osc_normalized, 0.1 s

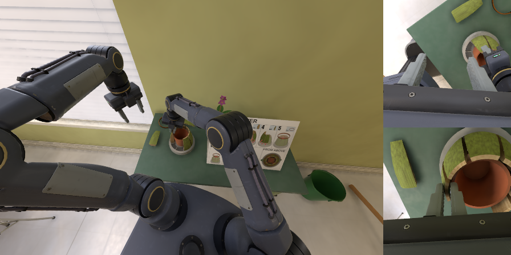R 411 284 134, -4 16 -99, 17 -97 -16, 9. L 300 383 343, 0 0 -100, 93 -36 0, 63. Base. Camera 42 29 736, 57 21 -80, 35 -94 0

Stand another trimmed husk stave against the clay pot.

[0.003, -0.003, 0.001, -0.006, 0.003, -0.001, 0.59, 0.000, 0.000, 0.000, 0.000, 0.000, 0.000, -0.15, 0.000, 0.000, 0.000]
